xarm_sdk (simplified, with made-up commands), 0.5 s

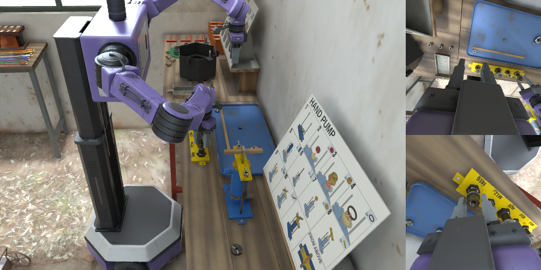R 351 -150 73, 0 0 -100, -82 57 0, 34. L 486 187 270, 0 0 -100, 9 -100 0, 36. Base. Camera 339 -1198 931, 1 79 -62, 100 0 2
right.set_servo_cartesian([350.8, -149.6, 72.7, 179.9, -0.2, -124.9])
right.set_gripper_position(307)
left.set_servo_cartesian([485.7, 186.6, 270.3, 179.8, 0.0, 5.2])
left.set_gripper_position(330)
base.move(0.0, 0.0, 0.0)

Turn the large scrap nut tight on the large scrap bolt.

right.set_servo_cartesian([350.5, -149.6, 72.0, 180.1, 0.2, -106.8])
right.set_gripper_position(0)
left.set_servo_cartesian([485.8, 186.5, 270.1, 179.9, -0.1, 5.2])
base.move(0.1, 0.0, 0.0)
